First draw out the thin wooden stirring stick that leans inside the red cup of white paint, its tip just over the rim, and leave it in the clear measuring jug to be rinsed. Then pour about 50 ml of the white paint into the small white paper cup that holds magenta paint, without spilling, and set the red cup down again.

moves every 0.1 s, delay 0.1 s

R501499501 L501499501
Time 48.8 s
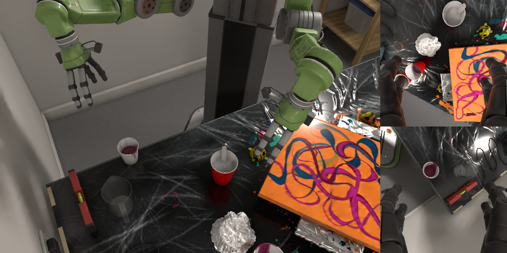C552 R422698439528591470491472405126t518426647i518574647m482574647r482426647e456666510 L554691389484599498558511581126t518574647i518426647m482426647r482574647e576657463

R503500500500499501500
R509503494500496504500
R520507483501490508500
R532510473501485512500
R543512467501480517500
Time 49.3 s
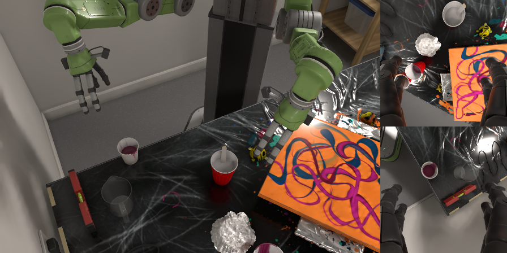C552 R428700434523594474504472404126t518426647i518574647m482574647r482426647e458667508 L554691390484599498558511581126t518574647i518426647m482426647r482574647e576657462

R551512464500477519500
R555510465498477519500
R553507471497478518500
R546504478497481515500
R533501485497487510500
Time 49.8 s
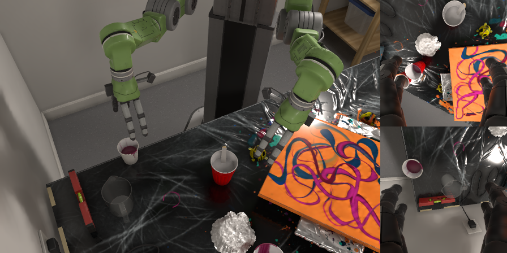C552 R455707416500597477550480416126t518426647i518574647m482574647r482426647e474672500 L555692389484599498558511581126t518574647i518426647m482426647r482574647e576657462

R518500493498493505500
hold
R500500501
hold
hold
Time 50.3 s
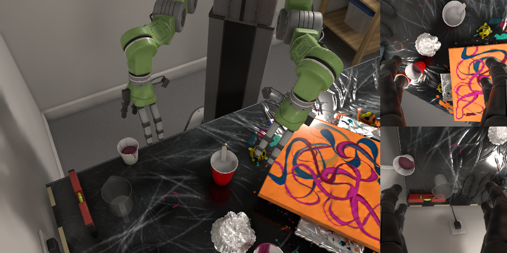C552 R461707412495597475559483421126t518426647i518574647m482574647r482426647e480673499 L554691389484599498558511581126t518574647i518426647m482426647r482574647e576657462

hold
hold
R500498503
hold
hold
hold
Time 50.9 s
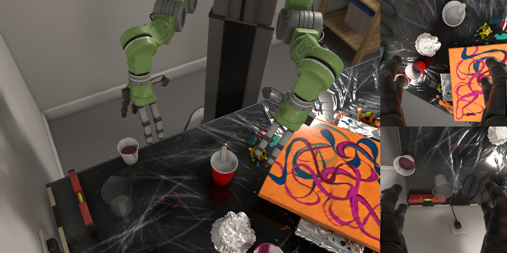C552 R461706413496597475559482421126t518426647i518574647m482574647r482426647e480673499 L554691389484599498558511581126t518574647i518426647m482426647r482574647e576657462

hold
R500500501499499501500
R499501501500497502500
R498502501500495504500
R497503500500493506500
R496505499501490508500
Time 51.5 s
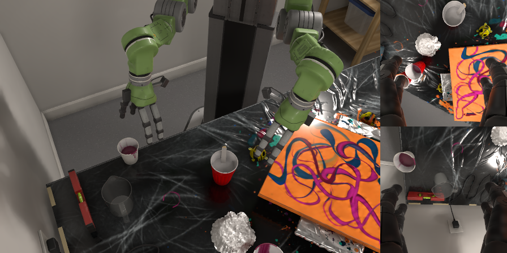C552 R460707412493596474564485425126t518426647i518574647m482574647r482426647e480674499 L554691389484599498558511581126t518574647i518426647m482426647r482574647e576657462

R496506498501488511500
R495506498501485513500e504509498 Le500499498
R493507498502483514500
R492507497503481516500
R492506496504479519500
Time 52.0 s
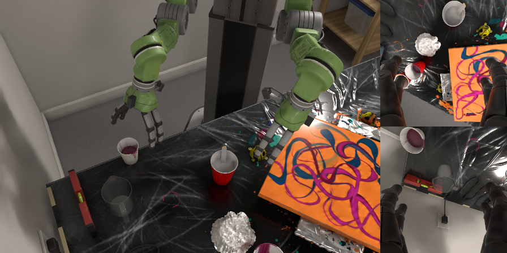C552 R456711410476593473586507449126t518426647i518574647m482574647r482426647e483677500 L554692389484599498558511581126t518574647i518426647m482426647r482574647e576657463

R492505496506477521500
R493504496507475523500
R493503495509473525500
R494501495511471527500
R495499495513470529500
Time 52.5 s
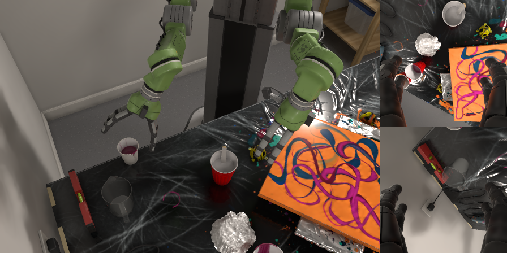C552 R452713407454583470588546492126t518426647i518574647m482574647r482426647e486679501 L554691389484599498558511581126t518574647i518426647m482426647r482574647e576657463

R496496494515470531500
R499494494517470533500
R502492494520469535500
R506488494522470538500
R510485494524471541500
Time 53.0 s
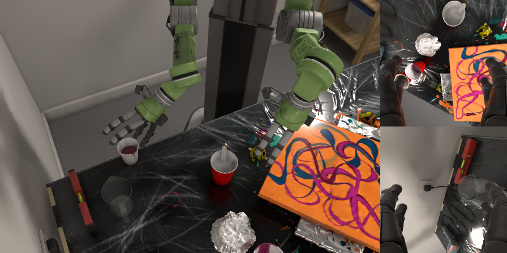C552 R451709402428554457524578558126t518426647i518574647m482574647r482426647e492683507 L554691389484599498558511581126t518574647i518426647m482426647r482574647e576657462

R515484495527472543500
R520481496528474546500
R525476495529475552500
R533465494528476562500
R544455494526478570500
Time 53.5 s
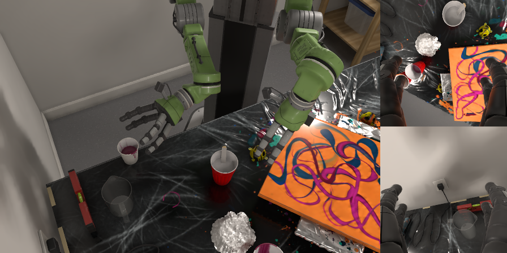C552 R461697398422515439443525578126t518426647i518574647m482574647r482426647e496685512 L555691389484599498558511581126t518574647i518426647m482426647r482574647e576657462

R558455497523480574500
R572464501521483577500
R581476505517486577500
R578489506511486567500
R563499503506483549500
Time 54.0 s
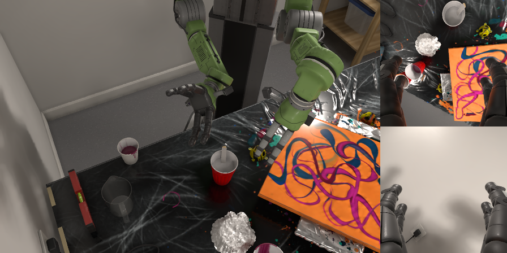C552 R500677397469462413470417546126t518426647i518574647m482574647r482426647e496689524 L555691389484599498558511581126t518574647i518426647m482426647r482574647e576657462

R548509500506480534500
R538521499510480526500
R532528501514480520500
R531525505516479511500
R532517509518479501500e498488505
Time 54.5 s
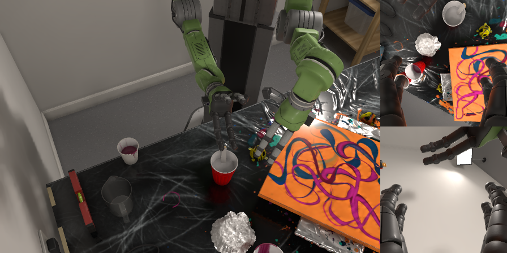C552 R525687397522476406507404526126t518426647i518574647m482574647r482426647e494693531 L554691389484599498558511581126t518574647i518426647m482426647r482574647e576657462

R536513514522479496500e498490504
R537516518526479495500e499495505
R535523523532479495500e498498506
R530529528538481496500e498498506
R521536531543485499500e498500507
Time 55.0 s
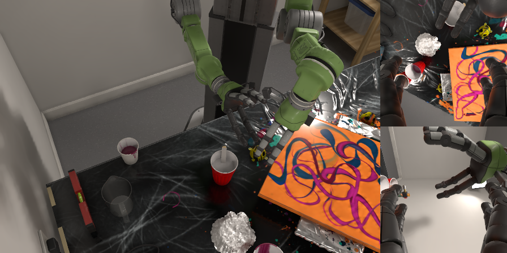C552 R541690404549494413500400507126t518426647i518574647m482574647r482426647e493691533 L555691389484599498558511581126t518574647i518426647m482426647r482574647e576656462

R510538532545491501500e498501506
R498534531541497503500
R493522527530500504500
R492515525523501504500e503552487
R489513524520503504500e498501504
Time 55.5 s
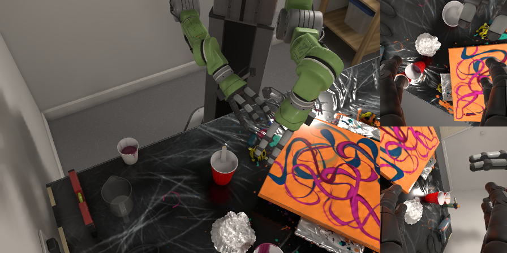C552 R545706419558543431505413450126t518426647i518574647m482574647r482426647e492691536 L555691389484599498558511581126t518574647i518426647m482426647r482574647e576656462

R487511523521507508500e503523490
R485507523520509510500e497488511
R484508522519512515500e505528486 L500501503
R484501519519513518500
R483503519520515521500
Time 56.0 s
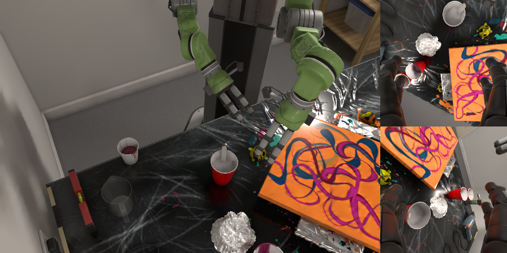C552 R536713429558557442502428431126t518426647i518574647m482574647r482426647e490689541 L554691389484599498558511581126t518574647i518426647m482426647r482574647e576656463

R484500517520516524500
R484497514520516526500
R486496512521516528500e500495513 Le499511496
R488494510522516529500e501505512
R486493511523517530500e501498515
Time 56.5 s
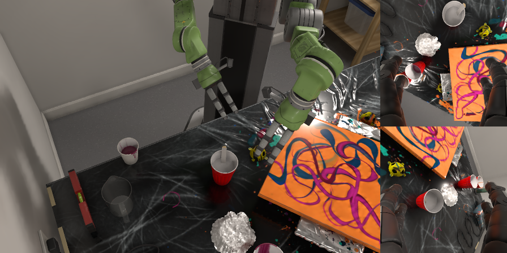C552 R526716436552563442496435424126t518426647i518574647m482574647r482426647e490678549 L554692390484599498558511581126t518574647i518426647m482426647r482574647e576655463

R490490508523516531500e501503513
R491492508523516532500e501498512 Le500504498
R496489505523515532500e498503510
R498491504524515532500e498509507
Re498507507
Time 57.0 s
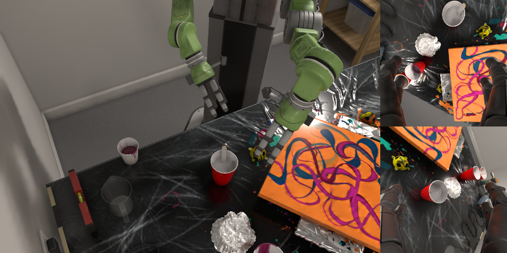C552 R520717440548566442492437423126t518426647i518574647m482574647r482426647e490673553 L554692390484599498558511581126t518574647i518426647m482426647r482574647e576657462

R497490504e498507508
Re500509523
Re499516519
Re499522516
Re499520516
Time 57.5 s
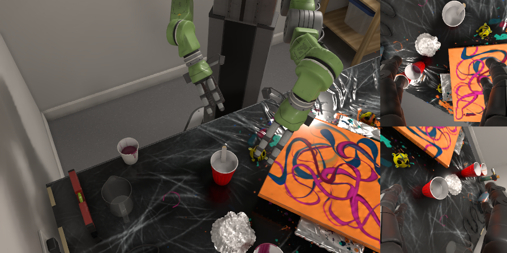C552 R518717441545567441490438422126t518426647i518574647m482574647r482426647e490670555 L554692390484599498558511581126t518574647i518426647m482426647r482574647e576656462

Re499520516
Re499520516
Re500509501
Re500499501 Le500503499
R500500502499500499500
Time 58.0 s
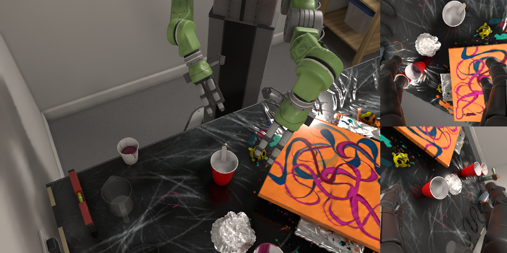C552 R518716440545567441491438422126t518426647i518574647m482574647r482426647e490669555 L554691389484599498558511581126t518574647i518426647m482426647r482574647e576656463

R501501502
R503496499497499499500
R507494498496498498500
R510492498494497497500
R513489497492496496500
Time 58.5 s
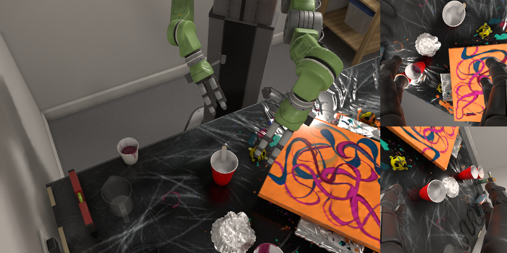C552 R520715440548563439490435425126t518426647i518574647m482574647r482426647e490669555 L554692389484599498558511581126t518574647i518426647m482426647r482574647e576657462

R515485496490496495500
R516482495488497494500
R517480495487497493500e499503503
R516478495486498492500e499503503
R514475495485499492500e499505504
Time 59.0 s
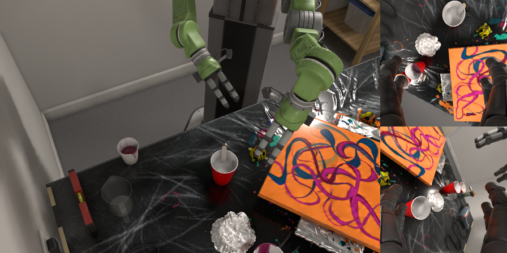C552 R530704436558541430486420441126t518426647i518574647m482574647r482426647e489671557 L554692389484599498558511581126t518574647i518426647m482426647r482574647e576657462

R512474495484500491500e498507504
R509473495484503491500e498507504
R504473495485505491500e498508505 L500499501
R499475496486507490500e498508505
R495479496487509490500e497508506
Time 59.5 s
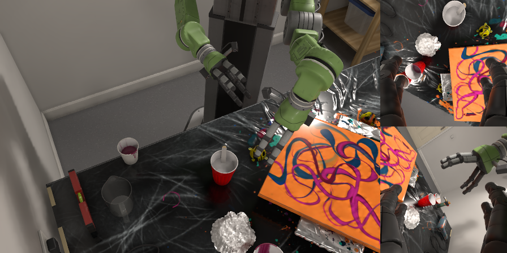C552 R534690433559513420471411464126t518426647i518574647m482574647r482426647e488674559 L554692389484599498558511581126t518574647i518426647m482426647r482574647e576658462

R490484497490511491500e497508506
R485489497493513492500e496509506 Le500497501
R482497497497515493500e496509506
R479506497501516493500e495509505
R476516497507517491500e496509504
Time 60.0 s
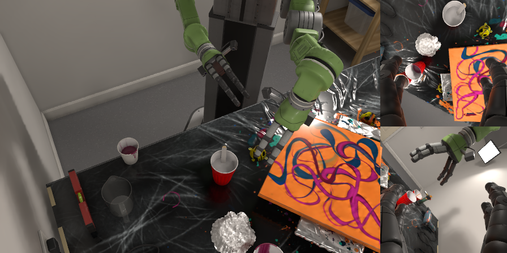C552 R526685430539496408452414484126t518426647i518574647m482574647r482426647e487677562 L554692389484599498558511581126t518574647i518426647m482426647r482574647e576657462

R472525496513518488500e496508502
R469535497519520485500e497507500
R471545501523521483500e497507498
R475544504524520485500e499508495
R482540506524516491500e501508491 Le500497501
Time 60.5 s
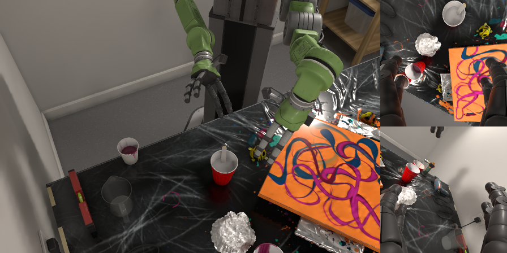C552 R510704428506521402427435481126t518426647i518574647m482574647r482426647e485681563 L554692389484599498558511581126t518574647i518426647m482426647r482574647e576658462

R490533506524510498500e503508487
R498523504523504505500e505508482
R505514503521497509500e506508479
R511508503520490511500e507507478
R515504505519485511500e507507478
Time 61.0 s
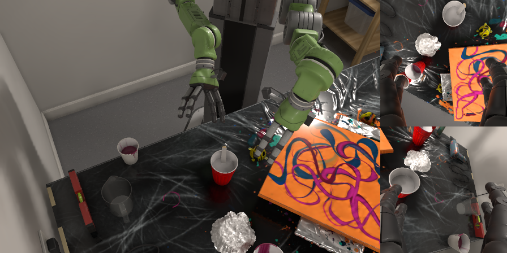C552 R507719431496558418428442462126t518426647i518574647m482574647r482426647e486686556 L554692389484599498558511581126t518574647i518426647m482426647r482574647e576657462

R517501506517483510500e507506478
R518498507515481509500e507504479 Le500497500
R519496508513479508500e506503480
R518495509510479508500e506502482
R516494509509480507500e505502483
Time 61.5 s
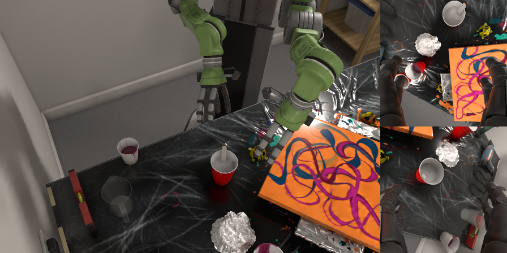C552 R518719435509579439463446424126t518426647i518574647m482574647r482426647e490689544 L554692389484599498558511581126t518574647i518426647m482426647r482574647e576657462

R514493508507481506500e505501484
R511492506505483505500e504501487
R509493505504485504500e503501488
R507494505503488503500e503500491
R505496504502491502500e502500494
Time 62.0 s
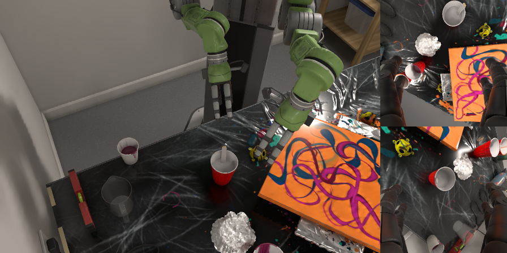C552 R525716438518585451491451413126t518426647i518574647m482574647r482426647e492690539 L555692389484599498558511581126t518574647i518426647m482426647r482574647e576658462

R503497503501494501500e501500495
hold
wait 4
R499500501
hold
hold
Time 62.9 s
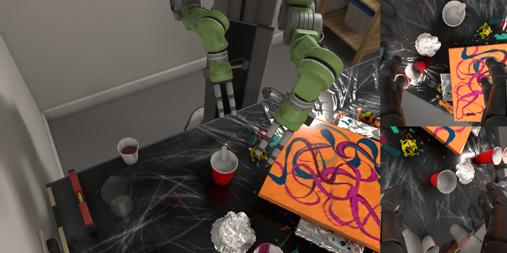C552 R526716439520586453498452412126t518426647i518574647m482574647r482426647e492690537 L554692389484599498558511581126t518574647i518426647m482426647r482574647e576658462

R500501501
R501510498t500506500i500494500m500494500r500506500
R503521494t500512500i500488500m500488500r500512500
R504528491t500512500i500488500m500488500r500511500
R504531491t500509500i500489500m500489500r500511500
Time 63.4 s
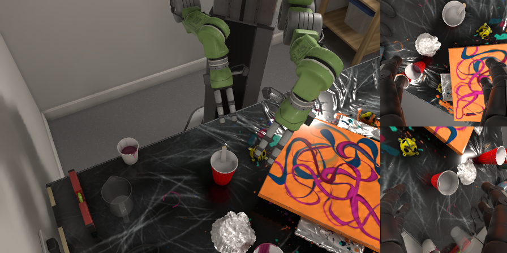C552 R526722437520586453498453412115t518435647i518565647m482565647r482435647e492691537 L554692389484599498558511581126t518574647i518426647m482426647r482574647e576658462

R505535490499501500500t500506500i500489500m500489500r500511500
R505538489t500505500i500489500m500489500r500511500
R505536489t500505500i500489500m500489500r500511500
R505533489t500506500i500489500m500489500r500511500
R505528489t500508500i500489500m500489500r500511500
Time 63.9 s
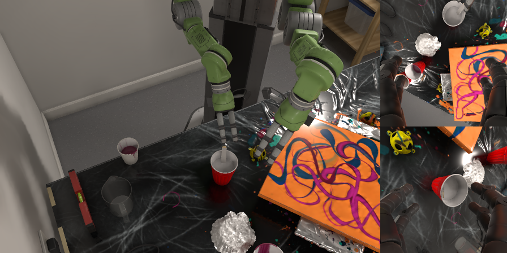C552 R530743430519586453497453412086t518446647i518548647m482548647r482452647e494698532 L554692389484599498558511581126t518574647i518426647m482426647r482574647e576658462

R504522489t500508500i500489500m500489500r500511500
R503516491t500509500i500488500m500488500r500511500
R503512494t500509500i500488500m500488500r500512500
R502506498t500509500i500488500m500488500r500512500
R500502501500501500500t500509500i500487500m500487500r500512500
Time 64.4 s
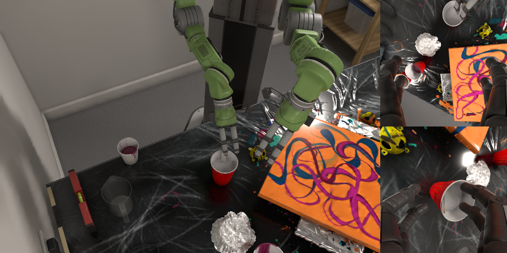C552 R532752425519586453497452412056t518459647i518531647m482531647r482468647e495699528 L555692389484599498558511581126t518574647i518426647m482426647r482574647e576658462

Rt500512500i500489500m500489500r500512500
Rt500512500i500494500m500494500r500506500
Rt500513500i500496500m500496500r500505500
Rt500502499i500496499m500496499r500504499
Rt500508497i500486495m500486495r500514495
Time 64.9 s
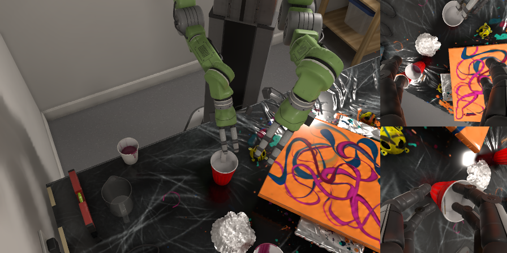C552 R531752425519586453497452412030t518475647i518521647m482521647r482479647e495699528 L555692389484599498558511581126t518574647i518426647m482426647r482574647e576658462

Rt500504500i500497500m500497500r500503500
Rt500504501i500497501m500497501r500503501
Rt500502501i500500502m500500502r500500502
Rt500505501i500496501m500496501r500504501
Rt500505500i500495500m500495500r500505500
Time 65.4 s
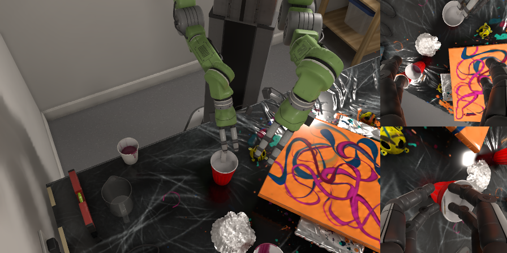C552 R531752425519586453497452412017t518480647i518514647m482514647r482486647e495699528 L555692389484599498558511581126t518574647i518426647m482426647r482574647e576658462

Rt500505500i500495500m500495500r500505500
Rt500506500i500494500m500494500r500506500
Rt500506500i500495500m500495500r500505500
Rt500506500i500495500m500499500r500505500
Rt500506500
